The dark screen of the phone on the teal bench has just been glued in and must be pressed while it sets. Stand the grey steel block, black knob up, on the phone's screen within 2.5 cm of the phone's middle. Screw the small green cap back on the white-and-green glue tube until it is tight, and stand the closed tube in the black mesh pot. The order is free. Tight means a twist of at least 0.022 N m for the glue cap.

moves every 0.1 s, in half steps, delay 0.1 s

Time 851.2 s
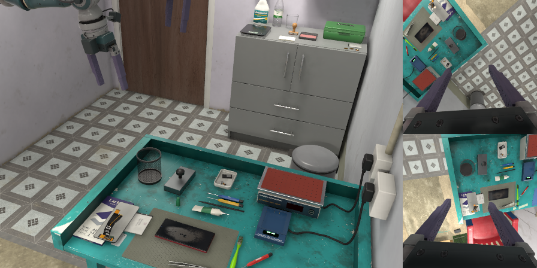C532 R445603482518598505582487445080e381543494 L484579540489599487443504582080e498537600

hold
R500502500 L500502500
R500508500e500508500 L500508500e500508500
R500518500e500520500 L500518500e500520500
R500528500e500530500 L500528500e500530500
R500536500e500538500 L500536500e500538500
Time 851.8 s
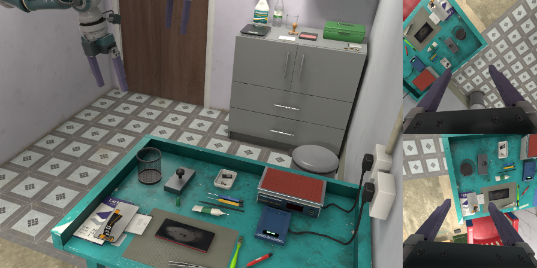C532 R445605482518598505582487445080e381545494 L484581541489599487443504582080e498539601

R500544500e500542500 L500544500e500542500
R500552500e502546501 L500552500e499546502
R500554500e500546503 L500554500e497548503
R500550500e502546501 L500550500e499546502
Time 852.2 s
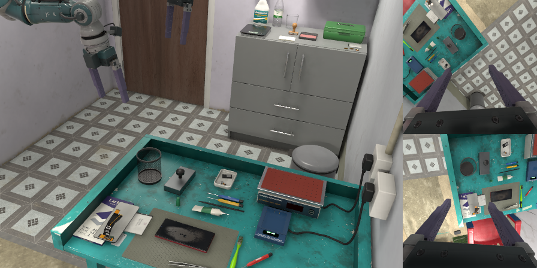C532 R445614482518598505582487445080e381553494 L484590540489599487443504582080e497547601

R500546500e500544500 L500546500e500546500
R500544500e500544500 L500544500e500544500
R500542500e500544500 L500542500e500544500
R500544500e500544500 L500544500e500544500
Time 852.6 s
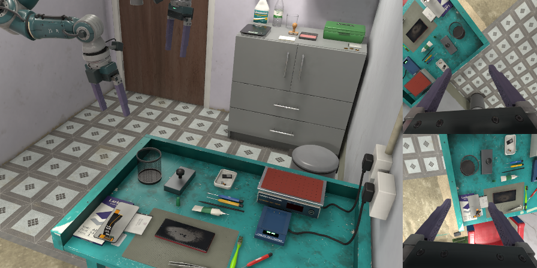C532 R445624482518598505582487445080e381562495 L484600540489599487443504582080e497556601

R500542500e500544500 L500542500e500544500
R500544500e500544500 L500544500e500544500
R500542500e500544500 L500542500e500544500
R500546500e500544500 L500546500e500544500
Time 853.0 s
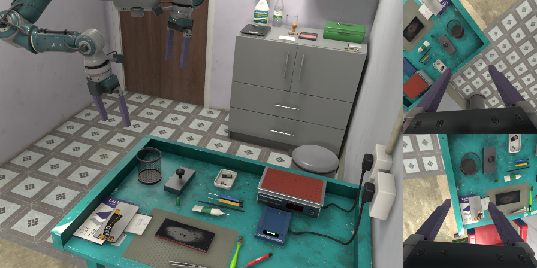C532 R445632482518598505582487445080e381571495 L484609540489599487443504582080e497565601

R500544500e500544500 L500544500e500544500
R500546500e500544500 L500546500e500544500
R500542500e500544500 L500542500e500544500
R500544500e500544500 L500544500e500544500
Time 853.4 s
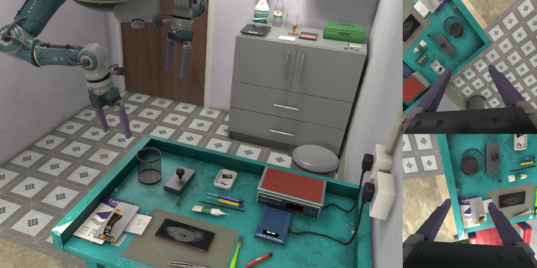C532 R445642482518598505582487445080e381580495 L484618540489599487443504582080e497574601

R500542500e500544500 L500542500e501542498
R500542500e500544500 L500542500e500544500
R500542500e500544500 L500542500e500542500
R500544500e500544500 L500544500e500544500
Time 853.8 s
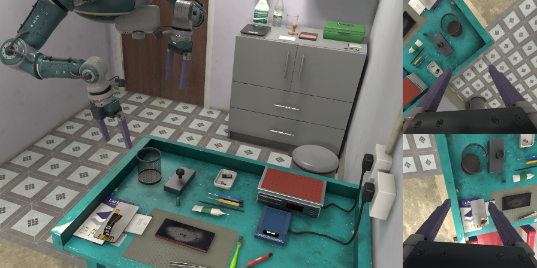C532 R445650482518598505582487445080e381589495 L484627541489599487443504582080e497583601

R500546500e500544500 L500546500e500544500
R500544500e500544500 L500546500e500544500
R500540500e500542500 L500542500e500542500
R500542500e500542500 L500542500e500542500
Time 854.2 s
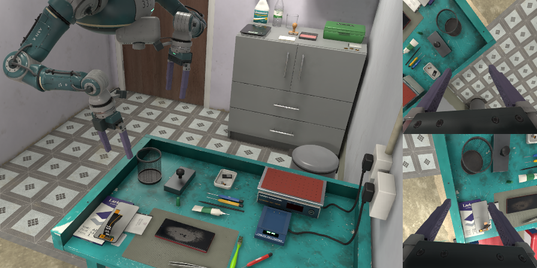C532 R445659482518598505582487445080e381598495 L484636540489599487443504582080e497592601

R500542500e500542500 L500540500e500542500
R500538500e500542497 L500538500e501542498
R500530500e498540496 L500530500e503540497
R500520500e500528497 L500520500e503528497
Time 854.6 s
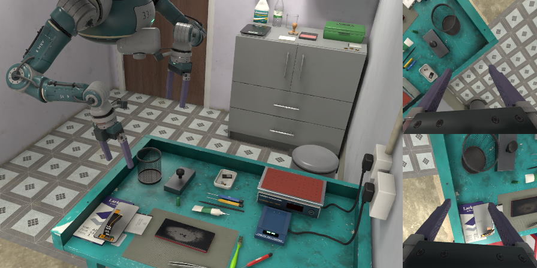C532 R445668482518598505582487445080e381607495 L484644541489599487443504582080e497601601

R500510500e500514500
hold
L500502500
hold
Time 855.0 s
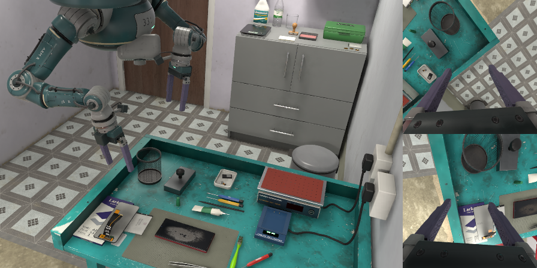C532 R445670482518598504582487445080e381610494 L484646540489599487443504582080e498604600

hold
hold
R518494500505500497472 L513506513499494502462
R541484501512500495500 L527512527495486503500
R568472502522500490500 L545520543489478507500
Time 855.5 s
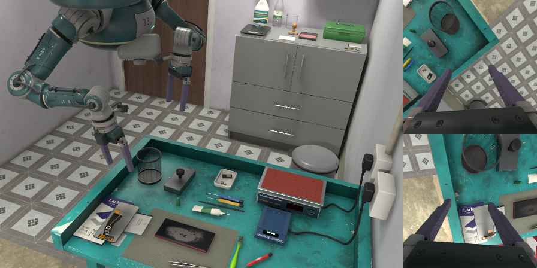C532 R446670482519598506582487445080e382611494 L484647541489599487442504582080e498605602

R587466505527500486500 L558526556488472508500
R597464506531500484500 L565530565487468510500
R599468507533500483500 L569530568485466508500
R590482510534500481500 L570530569485466508500
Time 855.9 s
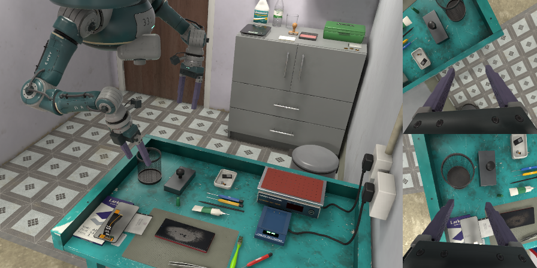C532 R463664483527594523581491443063e394614487 L495651552487596477428507569061e497607619

R578500516535500480500 L569530568485466508500
R563522521534500481500 L567530566487468510500
R552538525534500481500 L562528563487470510500
R542552527534502481500 L550522549489476507500
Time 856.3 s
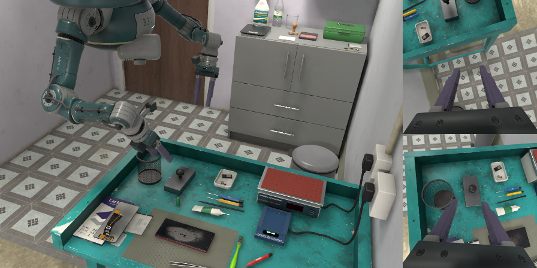C532 R479663486537581545581495441052e408617486 L509658566488592463413508549042e492605637

R534562528534502481500 L536516535492482504500
R525556523527500486500 L519508518
R517542517519500490500 L508502506500496500500
R508522509509500495500
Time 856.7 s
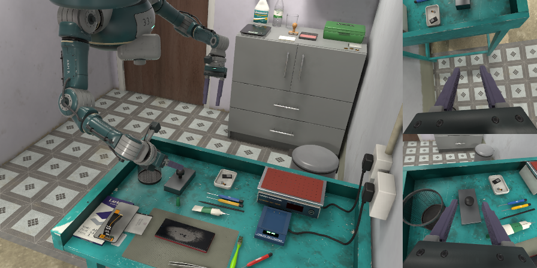C532 R486674491546563562580499441052e418620489 L517661574490589456407507537042e489604643

R502510504
hold
hold
hold
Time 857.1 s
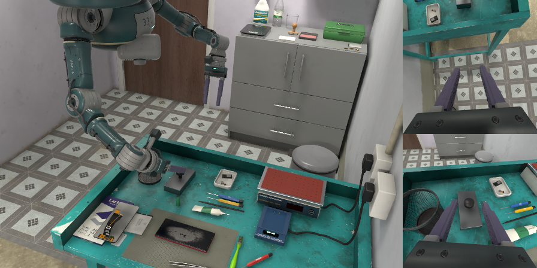C532 R488677493548559565580500441052e422620489 L517661573490590457407507537042e489604643

R505514507
R513530516
R519540527
R521544528
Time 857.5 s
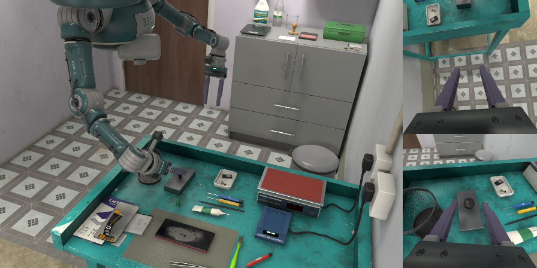C532 R489680495548560565580500441052e423620490 L517661573490590457407507537042e489604643

R518540525
R515534520
R508520512
R503508505
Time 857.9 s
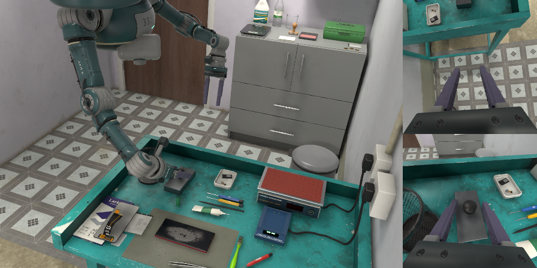C532 R493688500548559565580500441052e431619492 L517661573490590457407507537042e489604643

hold
R501500498500502500460
R501500498500502500460
R500500500500500500460
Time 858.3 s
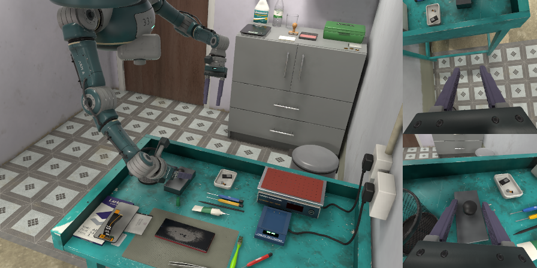C532 R493688500548560564580500440052e432619492 L517661573490590457407507537042e489604643

hold
R500500500500500500460
R500500500500500500464
hold
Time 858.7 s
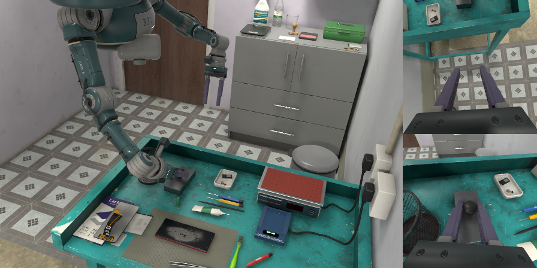C532 R493688500548560564580500440028e432619492 L517661573490590457407507537042e489604643

hold
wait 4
R502482494500506500500 L501500498492534478500
R503460487500512500500 L503500497483568455500
R508438475501522498500 L503500497482584443500e491484526
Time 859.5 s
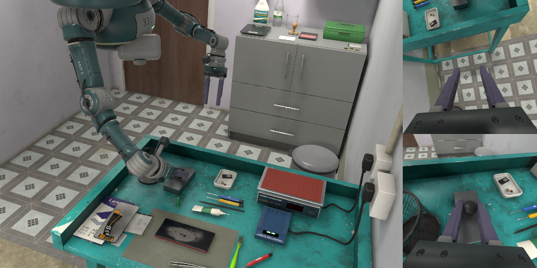C532 R493687500549560563579500438028e430620493 L517661573492589455415517549042e489603644

R509428461501530498500 L504498495483586439500
R512442448501536498500 L507498495486584436500
R512464439500540497500 L505498497490582434500
R511484437501540496500 L504498495493580434500
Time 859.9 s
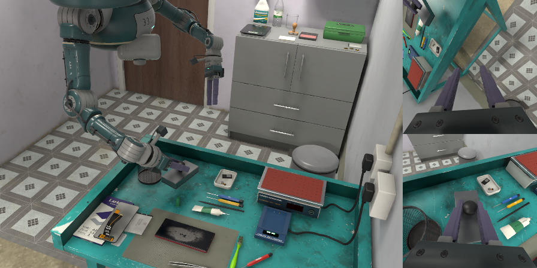C532 R494676491561561551563500423028e417623495 L518661573501585448471550581042e486601649

R513490435501540498500 L503498497494582432500
R513492435501540498500 L504498498495580431500
R511492434498540499500 L505498497497578429500
R509494437500538500500 L505498497501576428500
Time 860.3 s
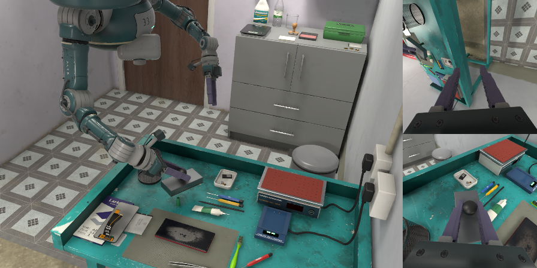C532 R497675479574560531538500408028e414624497 L518660572510580441543550575042e484598653

R508494434500540500500 L504498495503574424500
R508494434500540497500 L504498495504572423500
R507494435498540499500 L504498495507572423500
R504494439500538500500 L505496497510570422500
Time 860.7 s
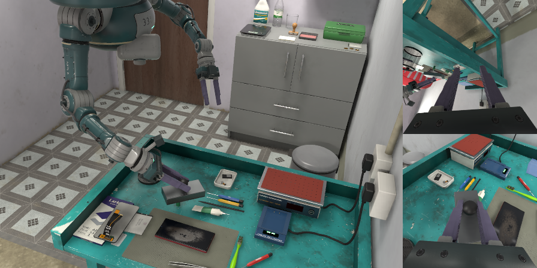C532 R498675466580560509511500401028e413625499 L519660572519574436591511540042e483596655

R507494438500540500500 L505496497511568421500
R506496437500540497500 L505498497513566419500
R504496439498540499500 L504498498515564419500
R502496439500538500500 L505498497520562417500
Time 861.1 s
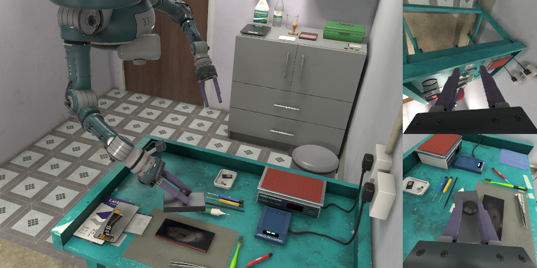C532 R499676454579560486483500401028e416626502 L520659572527567431589456492042e482594657

R504494439500538500500 L504498495519556422500
R503500437498540499500 L504496495511534449500
R503506440498540499500 L501498498504514480500
R502516454498530499500
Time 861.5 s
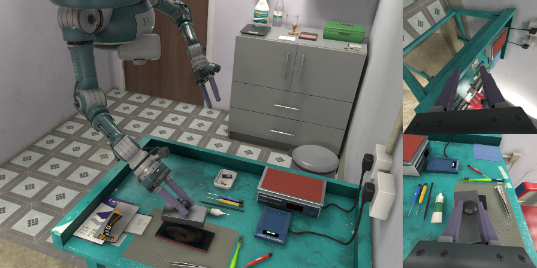C532 R500677441572560465456500410028e422626504 L520659571533561428555426462042e480594658

R501522467500520500500 L503500497500500500500
R500516482500510500500
L501500498
hold
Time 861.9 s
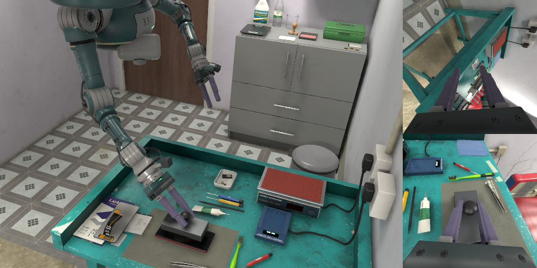C532 R500681436567560456445500417028e428625503 L520659571533561428555426462042e480594658

hold
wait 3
R502494494498500499500 L502500494
R504494493
hold
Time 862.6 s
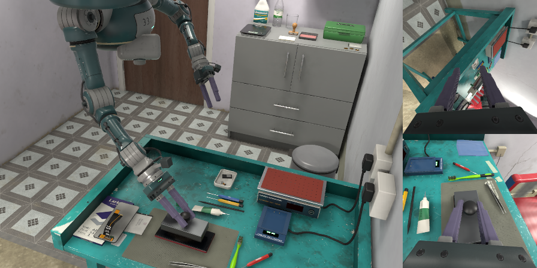C532 R500681436567560456445500416028e428625503 L520659571533561428555426462042e480594658

hold
hold
R501508498
R501522498
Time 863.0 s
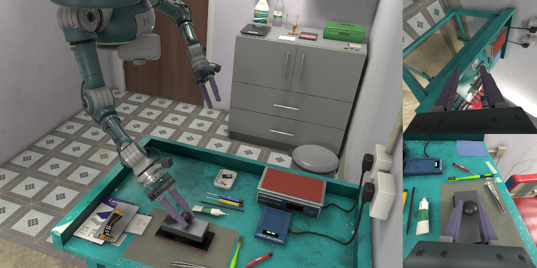C532 R500681435567560456445500416028e429624503 L520659571533561428555426462042e480594658

R500524497
R499518494500500500521
R502508494
R501502496
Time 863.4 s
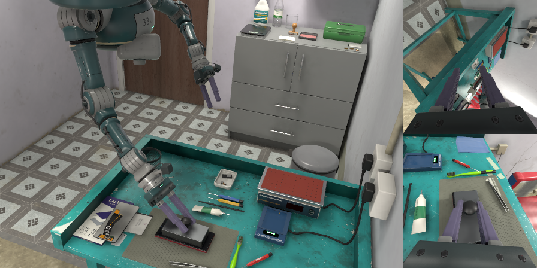C532 R500686435567559456445500417028e430623500 L520659571533561428555426462042e480594658

L501500498
hold
hold
hold
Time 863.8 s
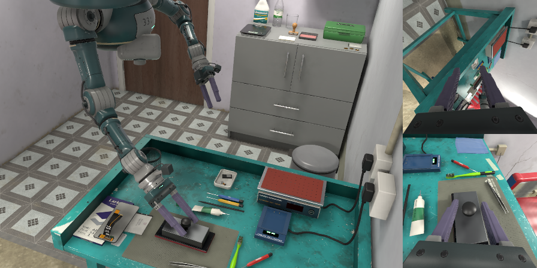C532 R501686435567559456445500417049e430623499 L520659571533561428555426462042e480594658

hold
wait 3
R497502503
R496502505
hold
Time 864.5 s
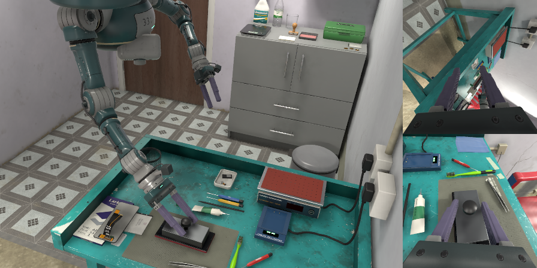C532 R500686435567560456445500416049e430623499 L520659571533561428555426462042e480594658

hold
hold
R497482503
R496462507500498500500
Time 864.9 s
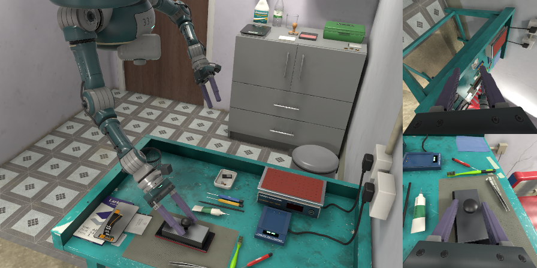C532 R500685436567559456445500416049e429624501 L520659571533561428555426462042e480594658

R490440515500496500500
R491430526500492500488
R508452553500488500500e478512542
R531484581500482500500e487510541
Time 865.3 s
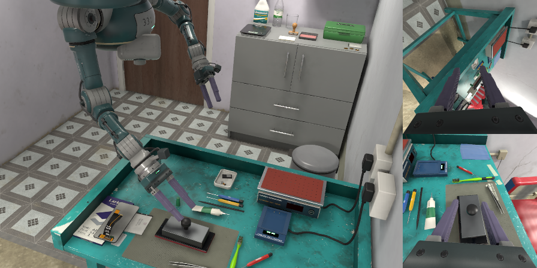C532 R498674440569560458448500414049e426626507 L520659571533561428555426462042e480594658

R546508598498478499500e495506540
R546520598500478497500e500504534
R540538580501480498500e503500515
R528556557500484500500e502500494
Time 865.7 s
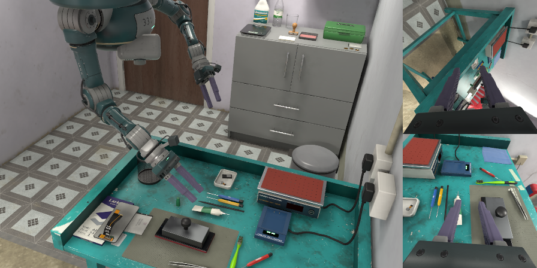C532 R507676458574559468461500408037e424628515 L520659571533561428555426462042e480594658

R515554528500490500500
R502544510
R499524502500498500500
hold
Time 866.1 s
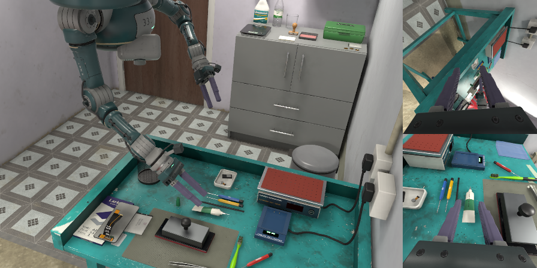C532 R509686464576559473466500406037e425627513 L520659571533561428555426462042e480594658

R500502500
hold
hold
hold
R507510498
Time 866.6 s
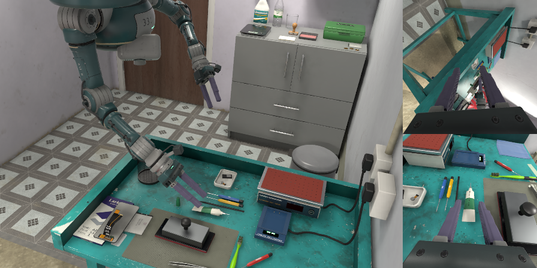C532 R509687464576559473466500406037e425627512 L520659571533561428555426462042e480594658

R514522496500498500500
R515528494
R509528495500498500500
R504526498
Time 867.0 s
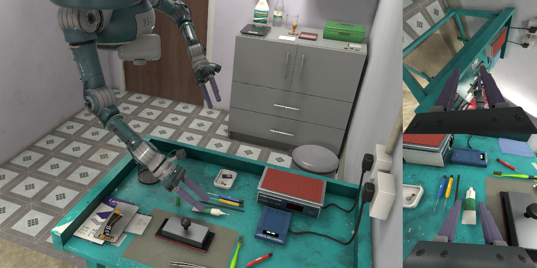C532 R512691463576559474467500405037e428626508 L520659571533561428555425462042e480594658

R501522498
R498514499
hold
hold
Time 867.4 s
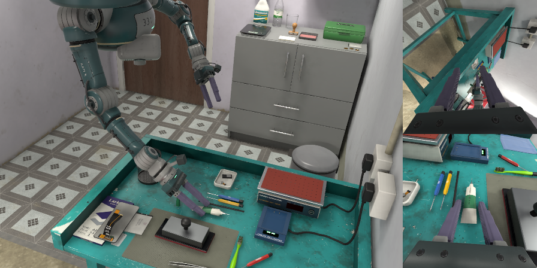C532 R512694463576559474468500405037e430624503 L520659571533561428555426462042e480594658

R500500500500500500495
hold
hold
hold
R500500500500500500495
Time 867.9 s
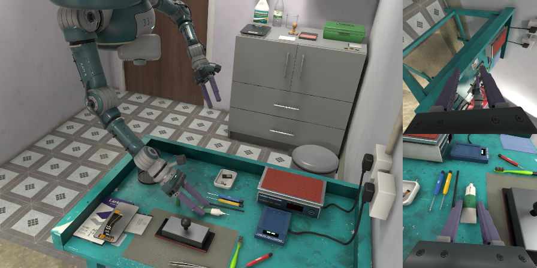C532 R512694463576559474468500405032e430624503 L520659571533561428555426462042e480594658

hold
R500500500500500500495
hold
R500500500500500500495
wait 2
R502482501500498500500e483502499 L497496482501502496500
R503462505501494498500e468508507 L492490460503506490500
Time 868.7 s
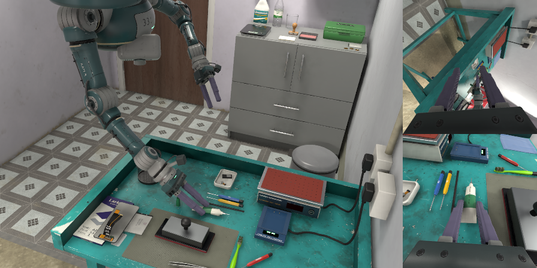C532 R512694463576559474468500405028e430624503 L520659571533561428555426462042e480594658

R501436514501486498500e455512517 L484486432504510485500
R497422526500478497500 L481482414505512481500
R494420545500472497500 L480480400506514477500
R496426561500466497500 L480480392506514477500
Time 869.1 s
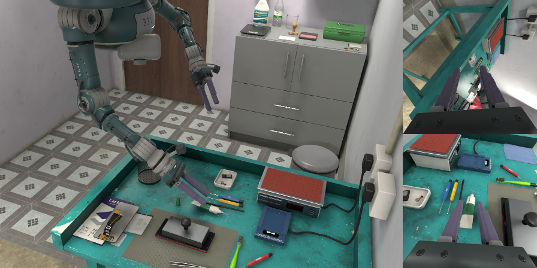C532 R512683466579559481476500403029e422626506 L518656559534560428545422456042e481602652

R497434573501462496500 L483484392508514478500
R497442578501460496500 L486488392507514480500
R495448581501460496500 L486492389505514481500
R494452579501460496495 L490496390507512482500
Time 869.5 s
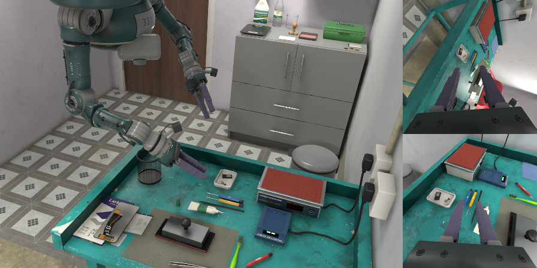C532 R511670479582557500500500400023e414627506 L514653537536558427528419449042e484613635

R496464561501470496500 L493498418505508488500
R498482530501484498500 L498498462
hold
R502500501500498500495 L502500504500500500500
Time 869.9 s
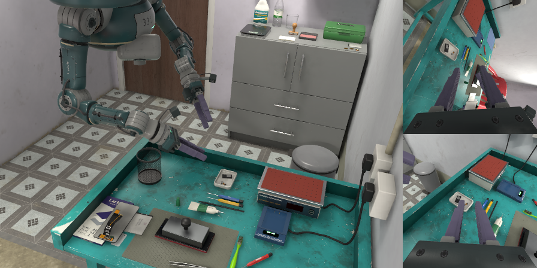C532 R509663490581556516519500402020e410626504 L513652520537557427517418445042e486617620

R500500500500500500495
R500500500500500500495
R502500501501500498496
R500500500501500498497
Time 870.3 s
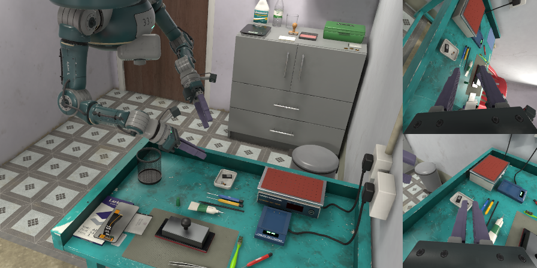C532 R510663490581556516520500402010e410626504 L513652521537557427517418445042e486617620

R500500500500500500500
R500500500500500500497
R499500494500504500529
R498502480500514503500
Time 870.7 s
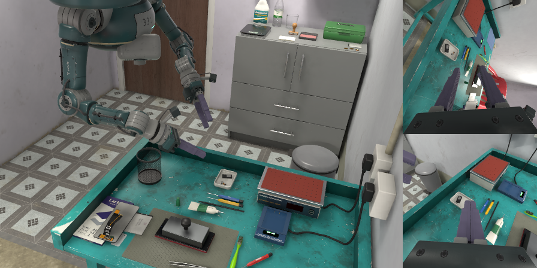C532 R510663490581556517520501402000e410626504 L513652521537557427517418445042e486617620

R495512465501524506500
R494530451501532506500
R492550444501536506500
R492562441499540507500
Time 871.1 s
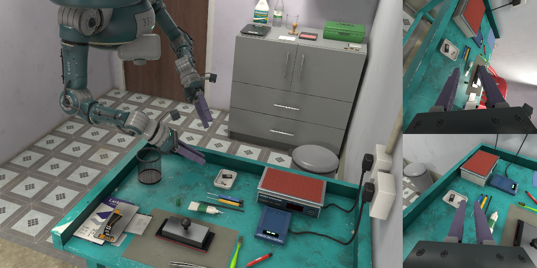C532 R509665484582558505505501400022e411627507 L513652521537557427517418445042e486617620

R492568438499542507500
R490568440499540507500
R490564447499536507500
R492552460499530507500
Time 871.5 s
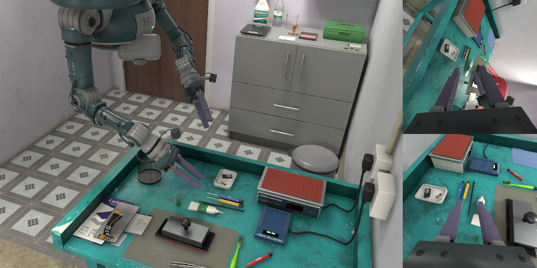C532 R507679472577561483478501403033e417628512 L513652521537557427517418445042e486617620

R495534478499522504500
R498516490
hold
hold
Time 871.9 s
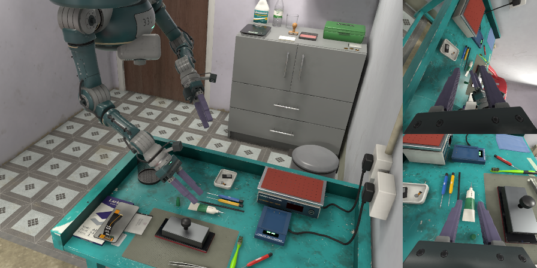C532 R506686466572563471463500407033e422628515 L513652521537557427517418445042e486617620

hold
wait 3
R501498498
hold
hold
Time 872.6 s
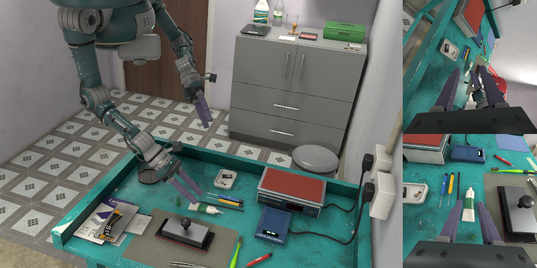C532 R506686466572563471463500407033e422628515 L513652521537557427517418445042e486617620

hold
R505512497
R512524495
R515530494
R511530496
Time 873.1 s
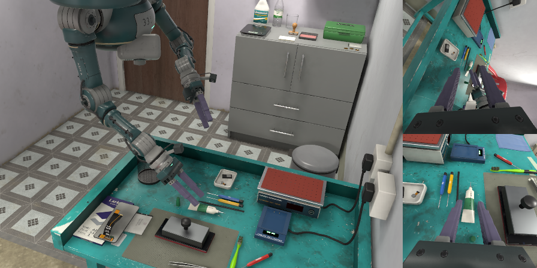C532 R508689465572563471463500407033e425627512 L513652521537557427517418445042e486617620

R504526498
R500520497
R498510499
R500504500
